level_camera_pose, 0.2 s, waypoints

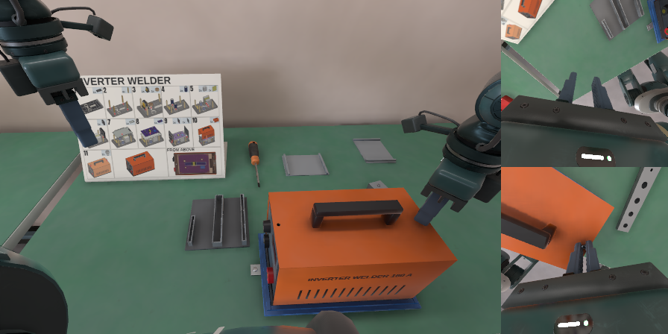R 297 320 245, 0 100 0, 73 0 68, 8. L -262 201 312, 0 100 -1, 68 0 -74, 30. Base. Head 17 41. Camera 1298, 0 66 75, 100 0 0
R574580311500600500573500568008 L434550328500600499568500426030 B500500500 E500500

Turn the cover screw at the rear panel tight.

R574580311500600500597500525000
